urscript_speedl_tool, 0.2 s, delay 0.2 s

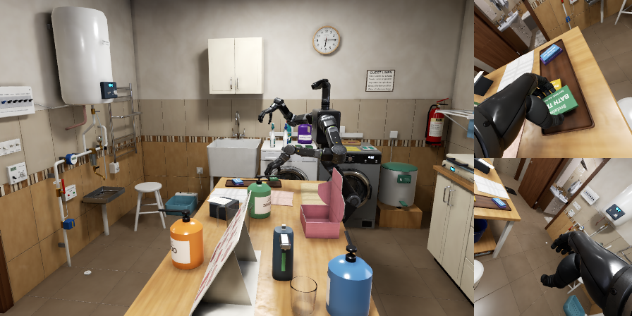R 239 323 2711, -22 97 -13, -83 -26 -49, 64, tips 15 7 124, 21 87 125, 4 86 125, -12 88 121, -27 89 109. L 237 620 2078, -3 99 12, 99 2 13, 51, tips 16 -13 124, 21 -79 125, 4 -80 125, -13 -80 122, -28 -90 109. Base. Camera 1537, 0 23 97, 100 1 0

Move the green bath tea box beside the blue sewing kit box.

speedl(in_tool([-0.002, 0.003, 0.002, 0.00, 0.00, 0.00]), a=5) # right
rq_move(84) # right
set_thumb([0.000, 0.000, 0.000]) # right
set_index([0.000, 0.000, 0.000]) # right
set_middle([0.000, 0.000, 0.000]) # right
set_ring([0.000, 0.000, 0.000]) # right
set_little([0.000, 0.000, 0.000]) # right
speedl(in_tool([0.046, -0.241, 0.002, 0.01, 0.00, -0.18]), a=5) # left
rq_move(159) # left
set_thumb([0.000, 0.000, 0.000]) # left
set_index([0.000, 0.000, 0.000]) # left
set_middle([0.000, 0.000, 0.000]) # left
set_ring([0.000, 0.000, 0.000]) # left
set_little([0.000, 0.000, 0.000]) # left
set_base([0.000, 0.000, 0.00])
